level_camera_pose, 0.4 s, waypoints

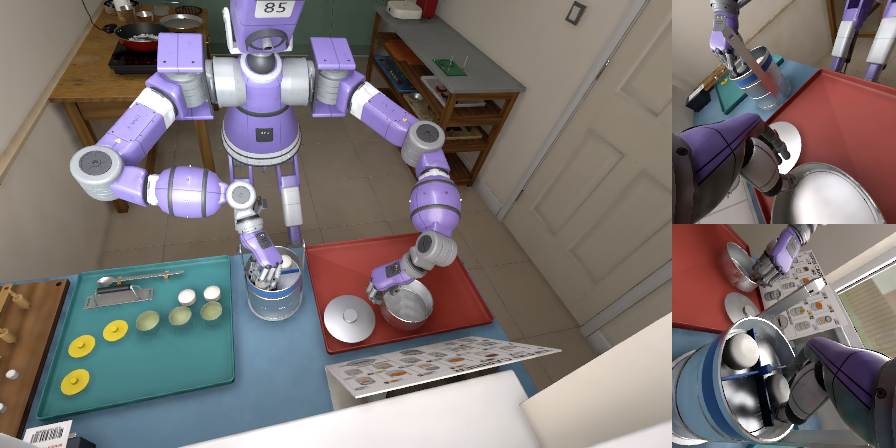R -110 749 482, -18 91 -36, 81 -7 -59, 20, tips 14 22 124, 15 70 125, 7 45 63, -10 43 56. L 213 786 496, 18 98 0, 98 -18 2, 22, tips 15 -28 124, 21 -66 125, 4 -65 125, -12 -66 122. Base. Camera 879, 7 73 68, 99 -10 0
R472687370482591464581493441020t500500500i500500500m500500500r500500500 L553696374518598500598482502022t500500500i500500500m500500500r500500500 B500500500

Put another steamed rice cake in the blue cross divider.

R472687370482592464581493441026t500495500i500505500m500500501r500499501 Lt500501500
